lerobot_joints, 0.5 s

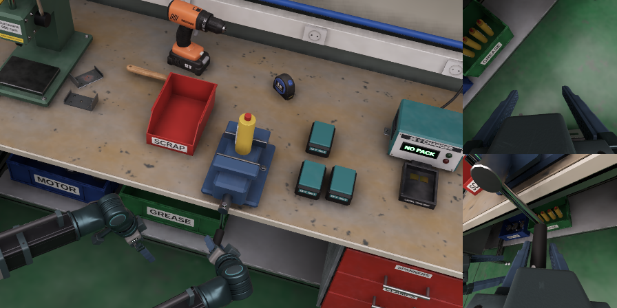R joints -2 155 158 53 -76 -35, 814 45 759, 21 79 -58, 58 -58 -57, 33. L joints 0 37 96 0 -70 0, 666 171 673, 34 0 -94, 0 -100 0, 80. Torso joints 408. Camera 292 -705 2206, 38 53 -76, 87 -49 9
{"right_j1.pos": -2.2, "right_j2.pos": 155.0, "right_j3.pos": 158.0, "right_j4.pos": 53.3, "right_j5.pos": -75.8, "right_j6.pos": -35.0, "right_grip.pos": 42, "left_j1.pos": 0.1, "left_j2.pos": 37.4, "left_j3.pos": 96.0, "left_j4.pos": 0.0, "left_j5.pos": -70.0, "left_j6.pos": -0.1, "left_grip.pos": 100, "t1.pos": 408.5}

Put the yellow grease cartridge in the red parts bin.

{"right_j1.pos": -2.2, "right_j2.pos": 154.2, "right_j3.pos": 157.2, "right_j4.pos": 53.5, "right_j5.pos": -75.9, "right_j6.pos": -35.0, "right_grip.pos": 65, "left_j1.pos": 0.1, "left_j2.pos": 37.3, "left_j3.pos": 95.9, "left_j4.pos": 0.1, "left_j5.pos": -69.9, "left_j6.pos": -0.1, "left_grip.pos": 100, "t1.pos": 408.6}
